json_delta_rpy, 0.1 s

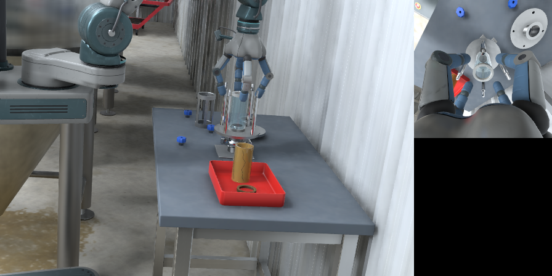R 555 -109 181, 0 0 -100, 97 -26 0, 78, tips 0 -48 158, 49 0 158, 0 49 158, -49 0 157. Camera -151 -1603 577, 36 88 -31, 93 -35 10

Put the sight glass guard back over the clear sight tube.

{"arm": {"position": {"x": 0.1, "y": 1.1, "z": 13.8}}}
